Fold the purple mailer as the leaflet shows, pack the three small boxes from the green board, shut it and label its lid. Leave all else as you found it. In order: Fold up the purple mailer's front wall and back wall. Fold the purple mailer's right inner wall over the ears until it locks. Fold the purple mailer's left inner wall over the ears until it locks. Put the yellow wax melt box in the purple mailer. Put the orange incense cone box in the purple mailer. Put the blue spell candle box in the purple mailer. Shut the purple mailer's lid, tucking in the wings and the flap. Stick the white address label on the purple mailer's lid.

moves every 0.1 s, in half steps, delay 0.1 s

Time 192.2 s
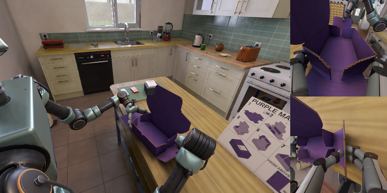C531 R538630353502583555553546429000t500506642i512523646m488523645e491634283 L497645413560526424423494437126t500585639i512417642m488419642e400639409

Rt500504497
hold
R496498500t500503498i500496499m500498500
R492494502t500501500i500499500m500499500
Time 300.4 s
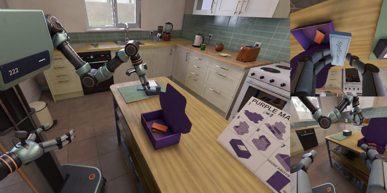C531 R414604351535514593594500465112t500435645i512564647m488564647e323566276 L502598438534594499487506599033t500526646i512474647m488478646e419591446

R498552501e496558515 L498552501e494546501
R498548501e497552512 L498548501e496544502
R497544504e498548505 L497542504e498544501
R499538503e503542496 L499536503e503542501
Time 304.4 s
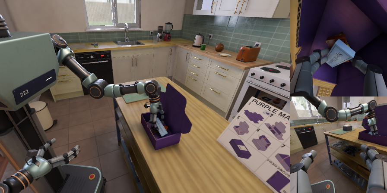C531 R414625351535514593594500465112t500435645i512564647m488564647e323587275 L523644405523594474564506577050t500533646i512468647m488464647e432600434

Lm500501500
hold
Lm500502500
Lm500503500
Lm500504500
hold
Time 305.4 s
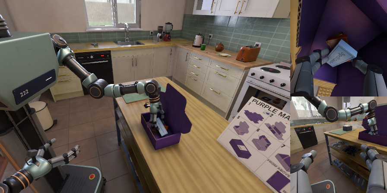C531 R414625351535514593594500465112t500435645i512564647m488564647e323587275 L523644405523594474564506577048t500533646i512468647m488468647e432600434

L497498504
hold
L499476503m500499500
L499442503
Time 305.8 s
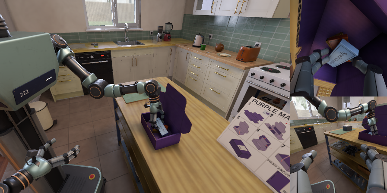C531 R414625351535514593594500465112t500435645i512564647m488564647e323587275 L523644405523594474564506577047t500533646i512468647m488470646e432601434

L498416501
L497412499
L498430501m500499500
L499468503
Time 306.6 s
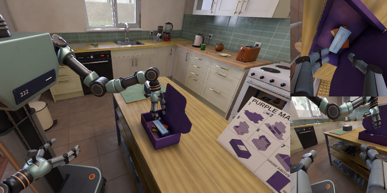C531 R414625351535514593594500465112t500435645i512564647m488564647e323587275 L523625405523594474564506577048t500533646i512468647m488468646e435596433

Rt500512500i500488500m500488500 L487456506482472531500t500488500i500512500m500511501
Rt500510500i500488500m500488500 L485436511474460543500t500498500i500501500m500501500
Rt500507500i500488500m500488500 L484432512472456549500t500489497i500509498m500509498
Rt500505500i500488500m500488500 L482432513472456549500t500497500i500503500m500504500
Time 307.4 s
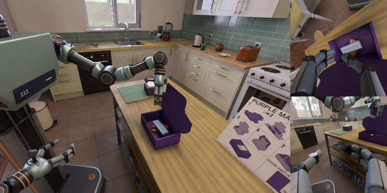C531 R414625351535514593594500465070t500452645i512538647m488539647e323587275 L517604407493585448506552585007t500511641i512487644m488487644e447583444

Rt500509500i500488500m500488500 L481438511468456544500
Rt500512500i500489500m500488500 L480436509470458550500m500496501
Rt500512500i500495500m500495500 L480434509474460552500i500498500
Rt500512500i500496500m500495500 L480432509474460552500
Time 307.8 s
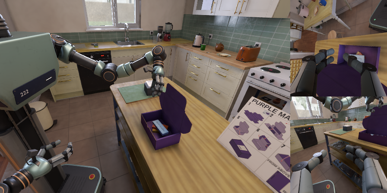C531 R414625351535514593594500465044t500463645i512524647m488525647e323587275 L513591409489568428462564566022t500520645i512481647m488481647e447583453

Rt500511500 L478434510472460553500
Rt500508498i500491498m500491498 L482452509479472539500
Rt500503500i500499500m500499500 L489476505488486521500
Rt500508498i500494498m500495498
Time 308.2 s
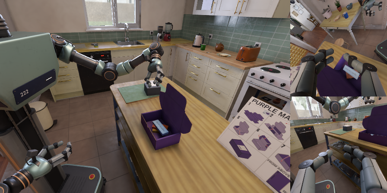C531 R414625351535514593594500465025t500477645i512519646m488519646e323587275 L510578410489550414427554541023t500521645i512480647m488480647e445584460

Rt500501501i500503501m500503501
hold
hold
B501499501
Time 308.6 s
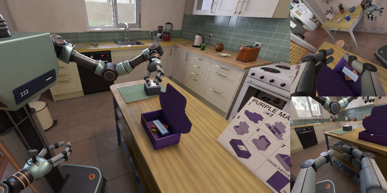C531 R414625351535514593594500465021t500480645i512518646m488518646e323587275 L509577410489548413425553539023t500521645i512480647m488480647e445585461

Rm500501500 B506495508
B516488521
B527480536
B537474549
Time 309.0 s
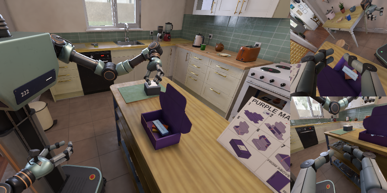C531 R416625351532514594594500467023t500479645i512520647m488520647e328587272 L510577413491548413424553537023t500521645i512480647m488480647e445584461

B546468559
B551465565
B554463569
B554464570
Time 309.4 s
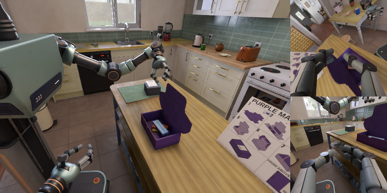C531 R440625347517514598599500483024t500479645i512520647m488520647e365587256 L523577423505548413419553524023t500521645i512480647m488480647e450584461

B551466567
B544470558
B537474550
B527481536
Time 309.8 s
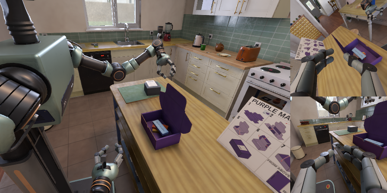C531 R468626348498514599600500502024t500479645i512520647m488520647e411587245 L534578439522548415415553508023t500521645i512480647m488480647e455585462

B516488522
hold
hold
hold
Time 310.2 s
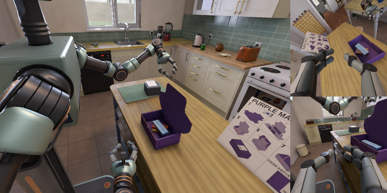C531 R478626351490514599600500510024t500479645i512520647m488520647e429587243 L537578446528548417415553502023t500521645i512480647m488480647e456585463

hold
hold
hold
hold
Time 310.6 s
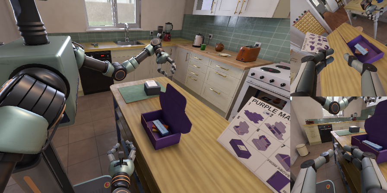C531 R476625351491514599600500509024t500479645i512520647m488520647e428587243 L536577446528548417415553502023t500521645i512480647m488480647e456585463

R496498500
hold
hold
R548484508489500496500 L492506497495494509500
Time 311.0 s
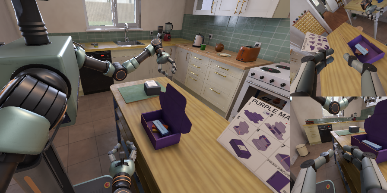C531 R477625351491514599600500509024t500479645i512520647m488520647e428587243 L536577446528548417415553502023t500521645i512480647m488480647e456585463

R601468516480500492500 L487514495490488520500
R623460521478498491500 L485518496487486524500
R626458522476500491500 L484516494487486524500
R620460520476500491500 L482516495489486523500
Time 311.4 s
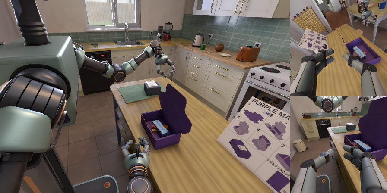C531 R493621353490525596599497511024t500479645i512520647m488520647e441591245 L535580445528547416410543493023t500521645i512480647m488480647e454588463

R620458520475500490500 L478516495489486523500
R621458522475500490500 L480516494487486524500
R621458522476502491500 L482516495487486524500
R621460522476502491500 L484516494487486524500
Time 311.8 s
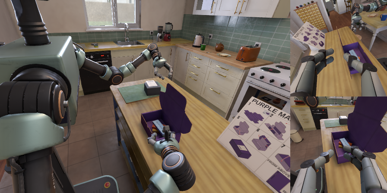C531 R519613357492542590599492513024t500479645i512520647m488520647e459605261 L531583444529544415405526481023t500521645i512480647m488480647e449593463

R621460522475500490500 L482516495487486524500
R619458521475498490500 L482516495487486524500
R610460521476500491500 L482514495488488521500
R570472513484500494500 L487508495493492512500
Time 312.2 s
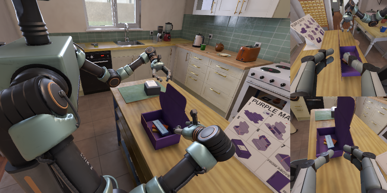C531 R545606362495557582598489514024t500479645i512520647m488520647e482608287 L528587443531542414405507469023t500521645i512480647m488480647e445597463

R524488504
R498498496 L496496497500500500500
L496496495
hold
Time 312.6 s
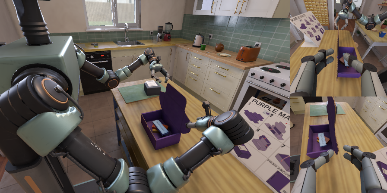C531 R554603364496563578598488516024t500479645i512520647m488520647e491604296 L527589442531541414406500466023t500521645i512480647m488480647e442599463

hold
R501500502
R500500500499500498500
R499498498 L499498498
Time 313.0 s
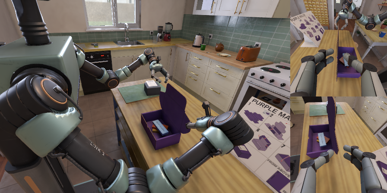C531 R555603364496563578598487515024t500479645i512520647m488520647e491604296 L527589442531541414406500466023t500521645i512480647m488480647e443599463

hold
L497498499
hold
R496504506 L500502491
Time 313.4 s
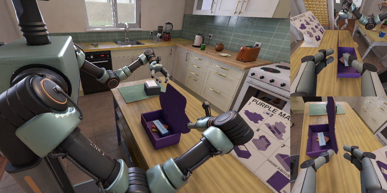C531 R555603364496563577598487515024t500479645i512520647m488520647e491604296 L527589442531541414406500466023t500521645i512480647m488480647e443598463

R492516520 L508506474
R490524529501500502500 L512510461501500502500
R489528532 L513510458499500503500
R489528532 L514510460
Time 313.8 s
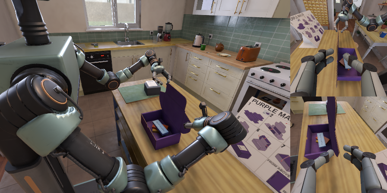C531 R554607368496563578598487515024t500479645i512520647m488520647e489606299 L529590436531541414406499466023t500521645i512480647m488480647e444600459

R489528532498500501500 L514510460
R490520525 L510508469500498500500
L503504483
R496500502
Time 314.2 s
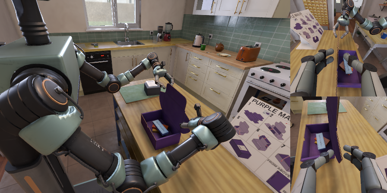C531 R552612374495563577598488516024t500479645i512520647m488520647e486609305 L532593429531541414406499465023t500521645i512480647m488480647e446602453

L497496499500500500500
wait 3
R497496499
hold
hold
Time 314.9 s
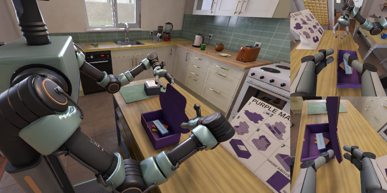C531 R552612374495563577598488516024t500479645i512520647m488520647e486609305 L532593429531541414406498465023t500521645i512480647m488480647e447602453

hold
Rt500505500i500494500m500495500 Lt500495500i500505500m500506500
hold
Rt500505500i500494500m500495500 Li500505500m500506500
Rt500505500i500494500m500494500 Lt500495500i500505500m500506500
Rt500505500i500494500m500495500 Li500505500m500506500
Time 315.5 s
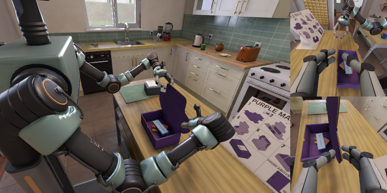C531 R552612374495563577598488516014t500484645i512515647m488516647e486609305 L532593429531541414406498465014t500516645i512484647m488485647e447602453

Rt500505500i500494500m500494500 Lt500496500i500505500m500506500
Rt500505500i500494500m500494500 Lt500495500i500505500m500506500
Rt500505500i500494500m500494500 Li500505500m500506499
Rt500501499i500498499m500499499 Lt500495500i500505500
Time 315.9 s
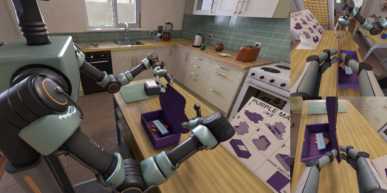C531 R552612374496563577598488516002t500490646i512508647m488509647e486609305 L532593429531541414406498465003t500511645i512490647m488492647e447602453

Rt500506497i500495497m500496497 Lt500497499i500502499
Rt500511494i500491495m500492495 Lt500492496i500505497m500508496
Rt500515493i500488494m500489495 Lt500487493i500509495m500512494
Rt500514493 Lt500486493i500510495m500513494
Lt500486493m500513494
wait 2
